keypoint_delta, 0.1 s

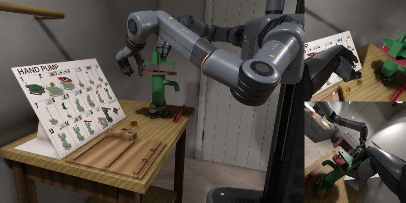R 56 65 1071, -24 92 -30, -26 -36 -90, 11, tips 17 33 123, 25 61 125, 6 60 126, -14 43 56. L -63 115 856, 26 87 42, 86 -1 -51, 30, tips 16 -23 124, 26 -70 125, 6 -70 125, -13 -40 66. Base. Camera 326, 0 26 97, 100 -1 0

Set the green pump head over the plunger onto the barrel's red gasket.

R501505501496494487502502508t505536484i498476488m500475483r500500500 L501500500503499497495499502t500501500i501500500m500499500r500500499 B500500500
